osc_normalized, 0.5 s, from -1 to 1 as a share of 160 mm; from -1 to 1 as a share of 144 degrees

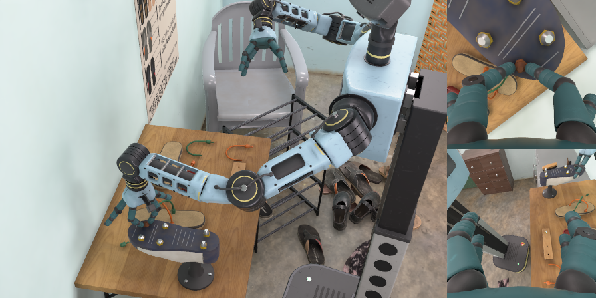R 389 -101 418, -30 80 -51, 95 24 -19, 112, tips 19 -66 131, 19 66 131, -19 66 131, -19 -66 131. L 568 407 184, 0 0 -100, 60 80 0, 12, tips 18 13 132, 19 -16 132, -19 -94 113, -19 95 113. Base. Camera -13 1266 1341, 27 -70 -66, -93 -37 0

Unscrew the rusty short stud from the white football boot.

[-0.002, 0.002, 0.001, 0.000, 0.000, 0.000, -1.00, 0.000, 0.000, 0.000, 0.000, 0.000, 0.000, 0.000, 0.000, 0.000, 0.000, 0.000, 0.000, -0.024, 0.129, 0.000, -0.001, 0.001, 0.448, 1.00, 0.000, 0.000, 0.000, 0.000, 0.000, 0.000, 0.000, 0.000, 0.000, 0.000, 0.000, 0.000, 0.000, 0.000, 0.000]
